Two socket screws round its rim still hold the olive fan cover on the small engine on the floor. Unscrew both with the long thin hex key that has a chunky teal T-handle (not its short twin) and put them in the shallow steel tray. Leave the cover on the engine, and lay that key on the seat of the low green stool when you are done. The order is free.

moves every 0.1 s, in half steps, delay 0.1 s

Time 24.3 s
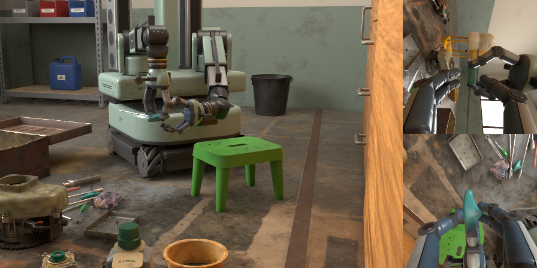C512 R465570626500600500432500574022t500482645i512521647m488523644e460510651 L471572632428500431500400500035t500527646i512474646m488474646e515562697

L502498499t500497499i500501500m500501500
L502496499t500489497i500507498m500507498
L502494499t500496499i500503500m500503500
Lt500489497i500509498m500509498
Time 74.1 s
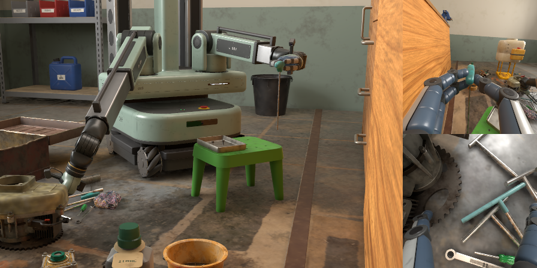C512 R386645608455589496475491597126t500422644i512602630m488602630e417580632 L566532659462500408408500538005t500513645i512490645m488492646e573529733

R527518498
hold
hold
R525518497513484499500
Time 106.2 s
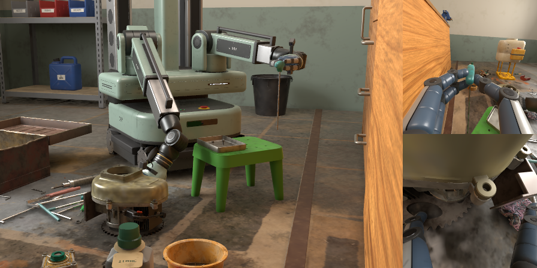C512 R446641624446578467426475563126t500413638i512600631m488599632e471581664 L566532659462500408408500538005t500513645i512490645m488492646e573529733

R530510540511482500500t500489493
R527510541511482500500
R524510540511482500500t500490493
R520510535509482501500t500490492
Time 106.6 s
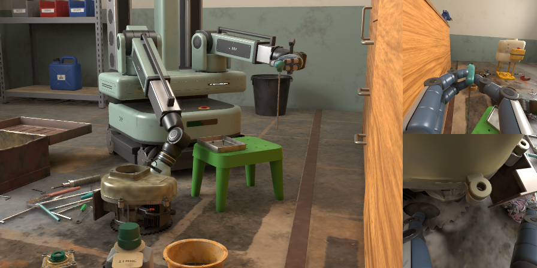C512 R450642629450580466423476559126t500410637i512600631m488599632e473580670 L566532659462500408408500538005t500513645i512490645m488492646e573529733

R518510530509484501500t500490493
R513508523t500490492
Rt500490492
hold
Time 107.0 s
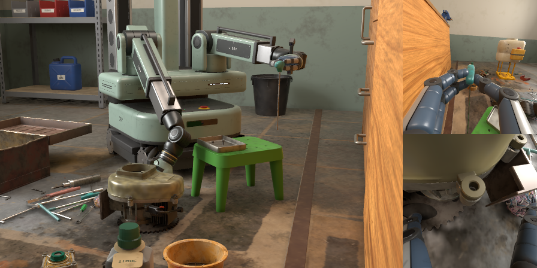C512 R451642632452581466421477557126t500406634i512601631m488599632e473580673 L566532659462500408408500538005t500513645i512490645m488492646e573529733

hold
hold
R509506514505486502500
R510508520504484500500
R510508531506482500500
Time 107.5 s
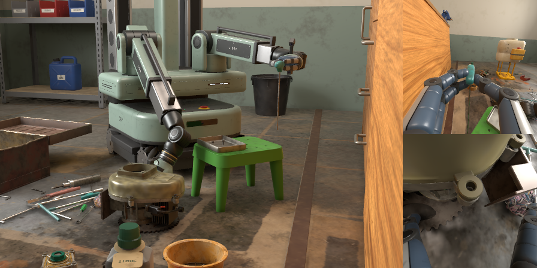C512 R451642633452581466421477557126t500405633i512601631m488599632e472580674 L566532659462500408408500538005t500513645i512490645m488492646e573529733

R508510538506482498500
R508510544506480498500
R506510543504482499500t500493494
R505508545504482499500t500492493
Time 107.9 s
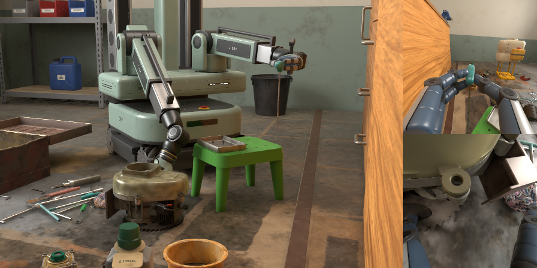C512 R452643638456582464418479553126t500402631i512601631m488599632e471579679 L566532659462500408408500538005t500513645i512490645m488492646e573529733

R505508545504482499500t500491492
R505508545504482499500t500492492
R504508544503482497500t500493493
R502508544501482497500t500493494
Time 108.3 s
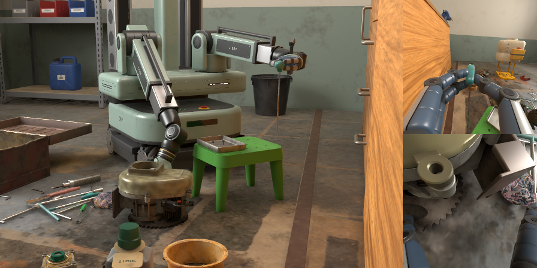C512 R452644644459583462416481550126t500397626i512601631m488599632e468579686 L566532658462500408408500538005t500513645i512490645m488492646e573529733

R499508543501482497500
R502506538502482499500t500495495
R498504529t500497496
R498502516503492501500t500497496
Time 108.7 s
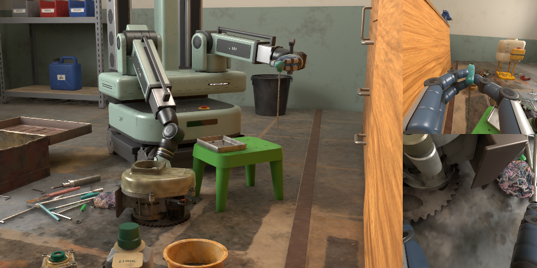C512 R452645650463583459412483545126t500391621i512601631m488600632e466579692 L566532659462500408408500538005t500513645i512490645m488492646e573529733

hold
Rt500498497
hold
hold
R500490500
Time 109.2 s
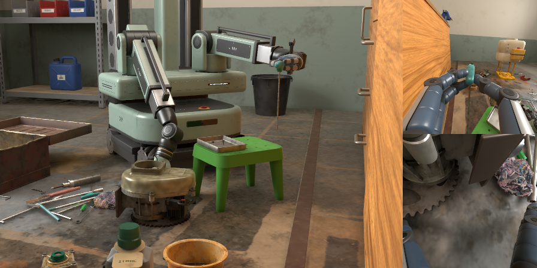C512 R451646651464583459411482542126t500390619i512601631m488600632e466579694 L566532658462500408408500538005t500513645i512490645m488492646e573529733

R501480497
R502470484496494500500
R505468468493488498500
R507476457489482498500
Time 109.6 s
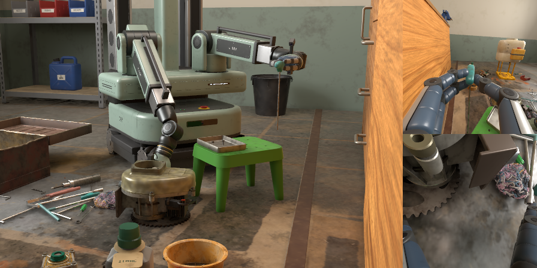C512 R452643650464583457410483541126t500390619i512601631m488600632e465577694 L566532658462500408408500538005t500513645i512490645m488492646e573529733

R506486455489482498500
R504494466491486499500
hold
hold
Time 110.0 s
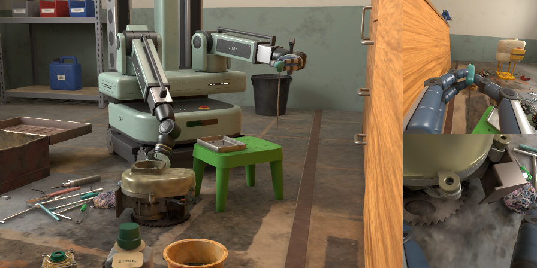C512 R453640643469581450407486534126t500390619i512601631m488600632e464576692 L566532658462500408408500538005t500513645i512490645m488492646e573529733

hold
R500498500
hold
Rt500510510
Rt500519518
Rt500520517
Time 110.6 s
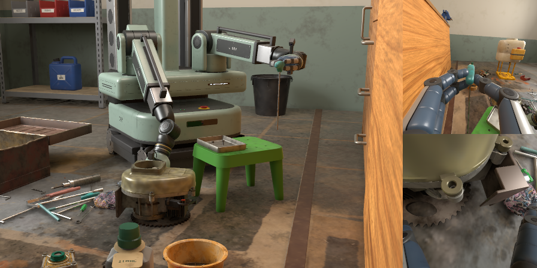C512 R453640642470581449407486533126t500395625i512601631m488600632e464576692 L566532658462500408408500538005t500513645i512490645m488492646e573529733

Rt500516511
hold
Rt500504502
hold
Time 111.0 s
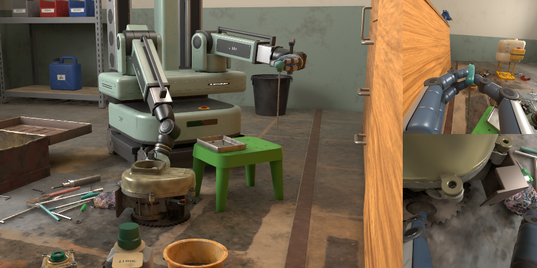C512 R453640642470581449407486533126t500414640i512601631m488600632e464576692 L566532658462500408408500538005t500513645i512490645m488492646e573529733

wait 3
R500508489
R499516481502500499500
R498522479
R498520484504500499500
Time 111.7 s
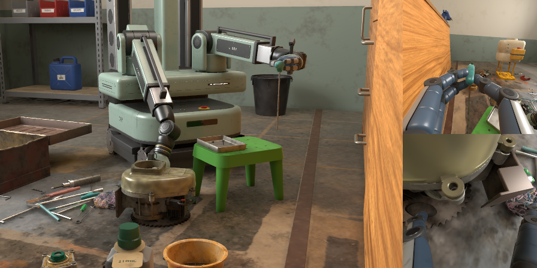C512 R453641641470581449407486533126t500414640i512601631m488600632e464577691 L566532658462500408408500538005t500513645i512490645m488492646e573529733

R500518494
R501514504504500499500
R502508512
R503506518506500498500
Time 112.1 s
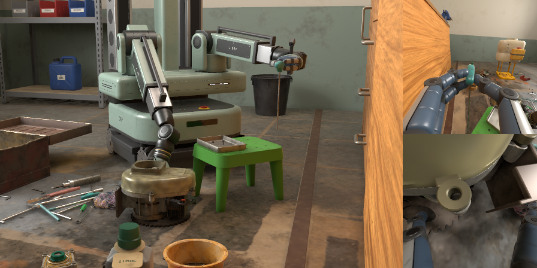C512 R453644639471582450407486533126t500415640i512601631m488600632e463579688 L566532659462500408408500538005t500513645i512490645m488492646e573529733

R503504525508500499500t500501501
R503504531511500500500
R505502535511500500500
R505504541513498499500
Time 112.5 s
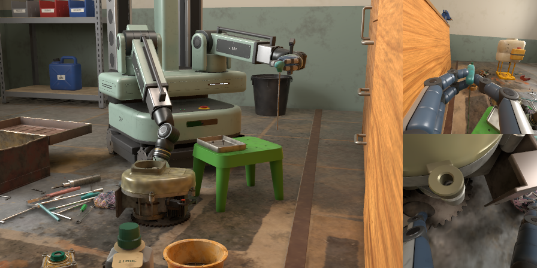C512 R453645642472584454407488535126t500414640i512601631m488600632e463578689 L566532658462500408408500538005t500513645i512490645m488492646e573529733

R506504545513494501500
R505506547515492501500
R506508545514490503500
R504508539514488503500
